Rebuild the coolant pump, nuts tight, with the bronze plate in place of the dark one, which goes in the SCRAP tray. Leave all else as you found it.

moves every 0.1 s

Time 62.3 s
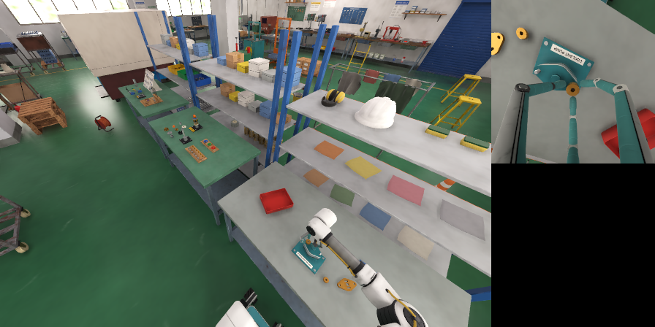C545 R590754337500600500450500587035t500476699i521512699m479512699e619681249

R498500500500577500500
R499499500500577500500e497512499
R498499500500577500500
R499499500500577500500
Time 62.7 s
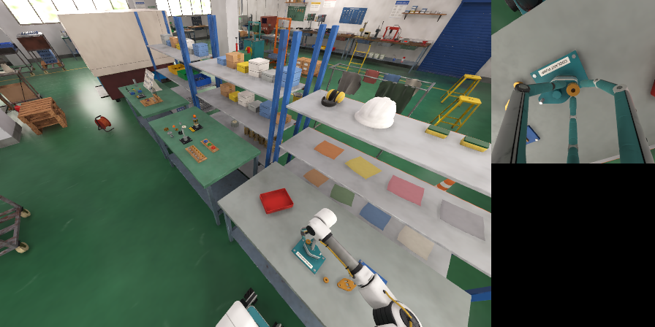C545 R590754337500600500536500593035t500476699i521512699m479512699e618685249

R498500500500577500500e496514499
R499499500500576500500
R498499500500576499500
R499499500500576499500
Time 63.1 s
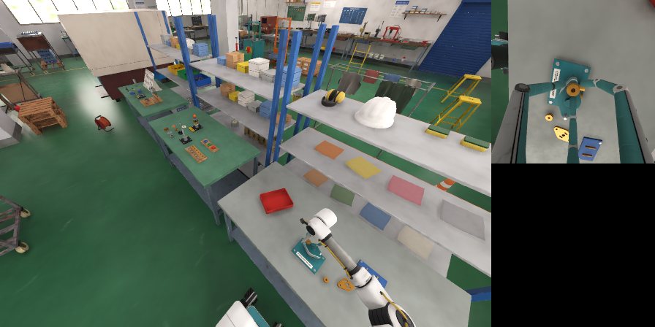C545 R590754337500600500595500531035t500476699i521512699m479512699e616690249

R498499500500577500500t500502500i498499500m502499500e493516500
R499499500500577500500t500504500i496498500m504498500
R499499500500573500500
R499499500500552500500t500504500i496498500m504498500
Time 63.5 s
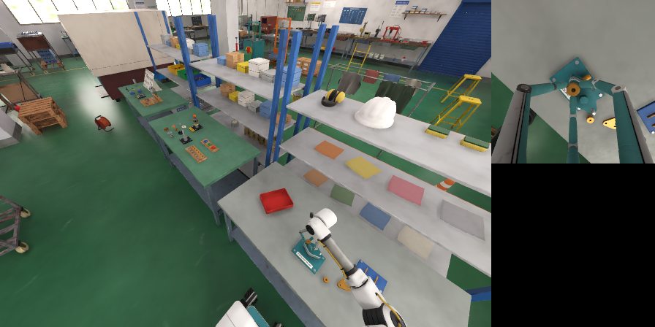C545 R590754337500600500590500456029t500479699i518510699m482510699e614696249

R498499500500528500500t500504500i496498500m504498500
R498499500i500501500m500500501
R498499500500503499500t500503499i494497498m506496498
Rt500511496i484491494m516490494
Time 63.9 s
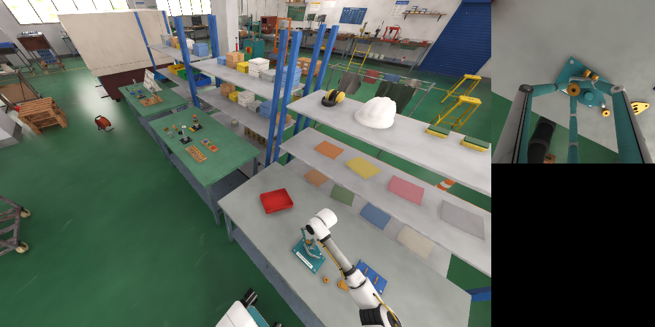C545 R590754337499600500569501428026t500482699i517510700m483510700e613698249

Rt500518493i474486489m524485489
Rt500519493i474486489m525485489
R499499500500487500500t500518494
R499498500500463500500e507487500
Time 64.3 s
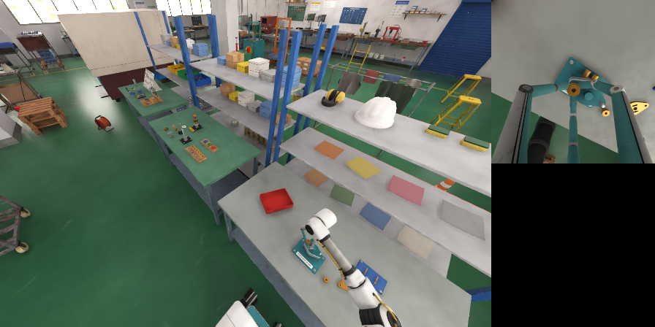C545 R590754337500600500571500429022t500484698i515509699m485509699e613698249

R499498499500441500500t500517494i475485489
R498498499500429500500m526486489
R498498500500425500500
R499498500500424500500e508482500
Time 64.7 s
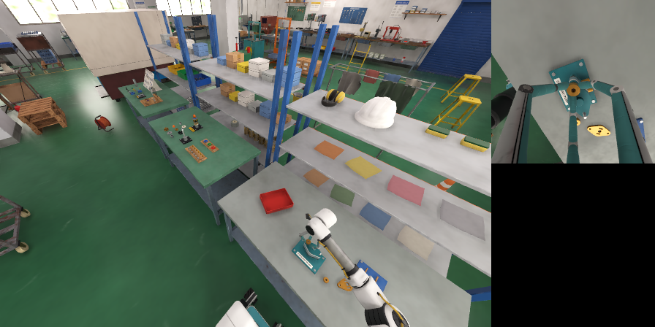C545 R590754337500600500600500494022t500483698i515509699m485509699e615693249

R499498500500424500500
R499498500500424500500
R498498500500423500500
R498498500500423500500e505483501
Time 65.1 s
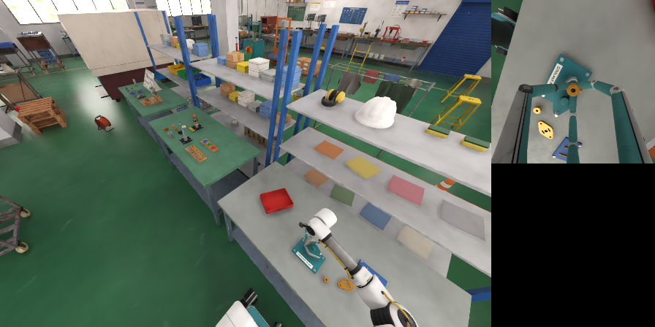C545 R590754337500600500568500573022t500483698i515509699m484508699e617687249

R498498500500423500500
R499498500500424500500i476485490m527487489
R498498500500424500500
R498498500500424500500
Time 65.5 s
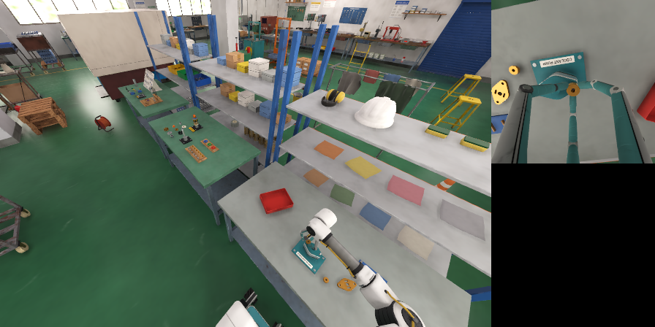C545 R590754337500600500498500600022t500483698i515509699m484508699e619683249

R498498500500423500500e503487501
R498498500500423500500
R498498500500423500500
R498498500500423500500
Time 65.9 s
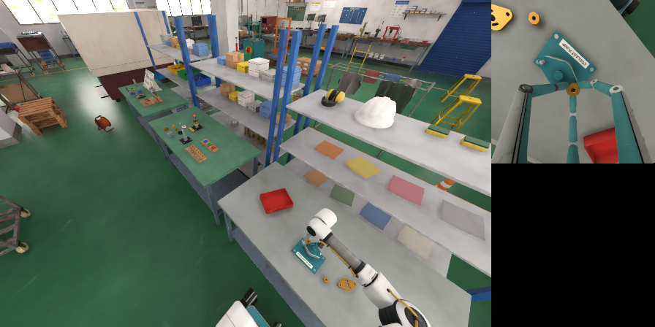C545 R590754337500600500421500561022t500483698i515509699m485509699e619679249

R498498500500423500500e501490502
R498498500500424499500
R497498500500424500500
R498498500500424500500e501489502
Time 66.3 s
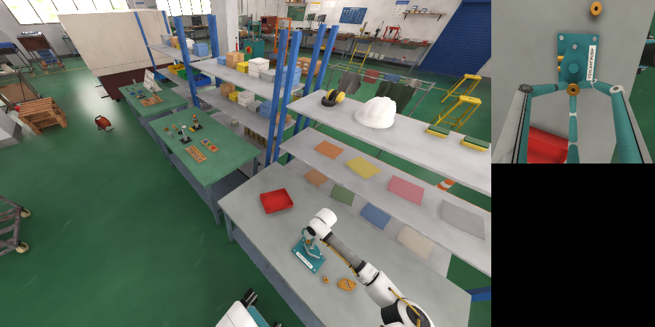C545 R590754337500600500405500468022t500483698i515508699m485508699e620676250

R498498500500423500500m526488489
R498498500500423500500
R498498500501423500500
R498498500501423500500
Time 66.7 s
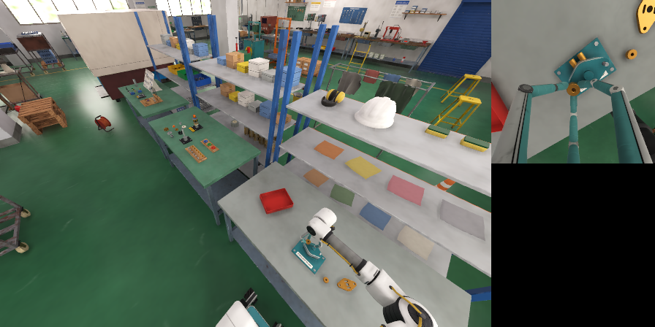C545 R590754337500600500465500406022t500483698i516508699m486510699e620673250

R499498499500437500500e501493500
R499497500500460500500i474487488m524485489
R499496500
R498497500
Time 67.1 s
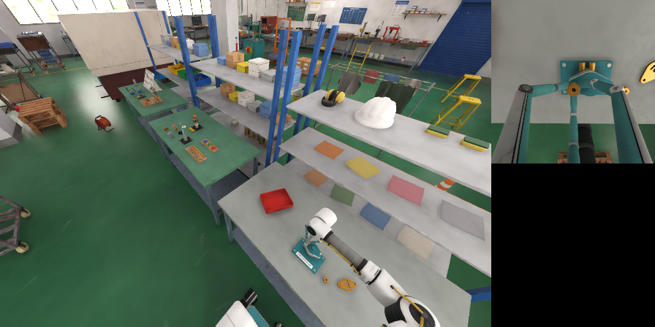C545 R590753337500600500521500402022t500483698i516508699m486510699e620671250

hold
hold
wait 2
Ri473487489m524485489
R499499500
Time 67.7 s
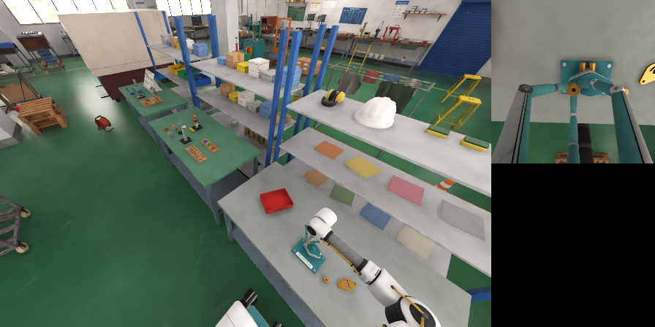C545 R590753337500600500522500402022t500483698i516508699m486509699e620671250

hold
hold
R499492500t500514496i478489491m522487491
R498484500500501499500t500512497i480490493m519489492
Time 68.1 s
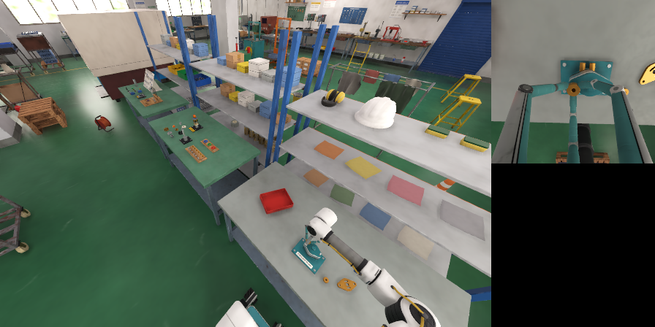C545 R590753337500600500521500402022t500483698i516509699m485509699e620671250

R496476500500505499500t500511497i482491493m518490493
R491475499500511500500t500510497i483492494m516491493
R481483499500526500500i484493494m515492494
R471495499500540500500t500509497
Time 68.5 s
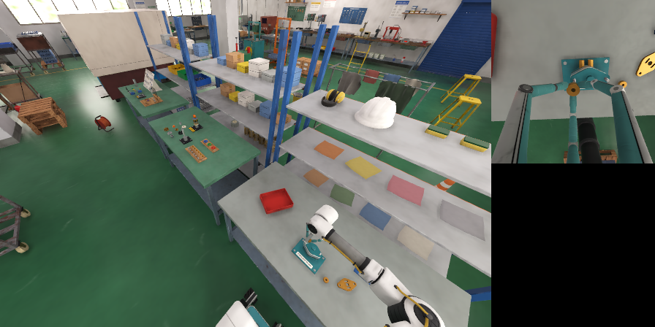C545 R588746337500600500509500400022t500482699i516509699m485509699e621668251

R460512500500551500500i485493495e491510512
R455526500499556500500t500509498m514492495
R452538499499559500500
R454544499500560500500
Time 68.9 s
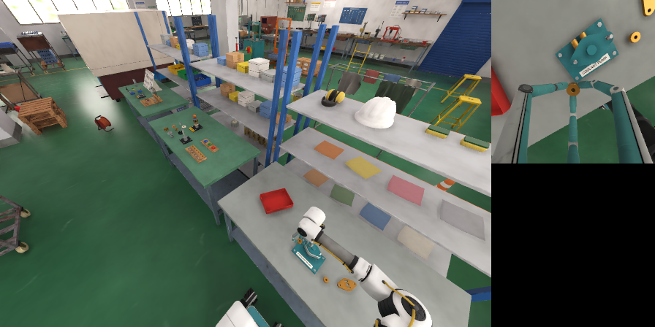C545 R575752337500600500450500413023t500482699i516509699m485509699e617673256

R455548499500560500500i486493495m514493495
R458549499500558500500t500509497
R465547499500552500500
R473543499501542500500
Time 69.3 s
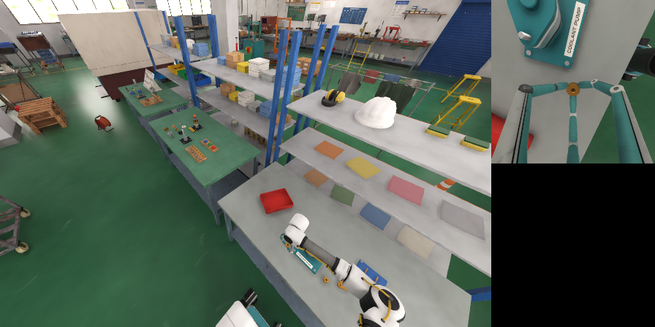C545 R563767337500600499410499456023t500482699i516509699m485509699e610686260

R483534499501527500500
R491525500500514500500t500506498i490495496m510495496
R497514500t500502499i496498499m503498499
Rt500499500i501500500m499500500
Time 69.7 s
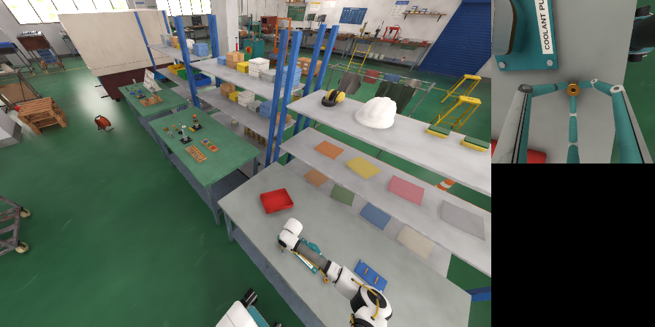C545 R558779337500600500401500486024t500482699i516509699m484509699e607693260

Rt500499500i501501500m499501500
Rt500498500i502501500m499501500
Rt500498500i502501500m499501500
Rt500496500i503502500m497502500
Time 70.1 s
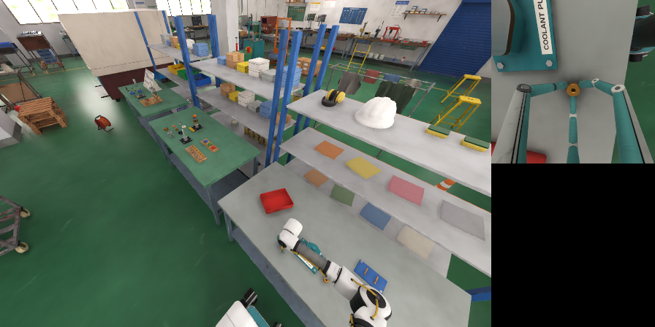C545 R558779336500600500401500486028t500479699i518510699m482510699e607694260

Rm497502500
Ri502501500
Rt500499501i501501500m499501500
Rt500499501m499500500
Rm499500500
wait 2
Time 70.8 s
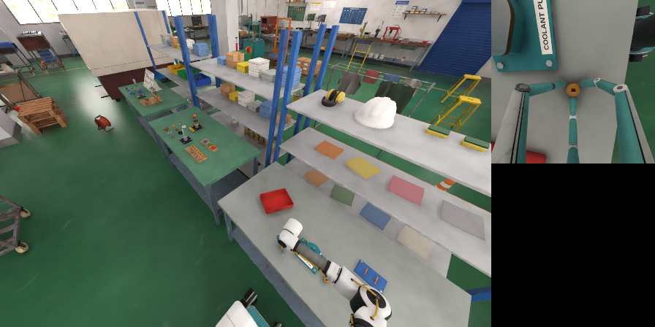C545 R558779336500600500401500486036t500475700i521512699m479512699e607694260

R498490500
R499480500500501499500t500497500i503501500m498501500
R504466499500506499500t500492500i507504500m493504500e509482499
R511457497500514500500t500487500i512507500m488507500e514478495
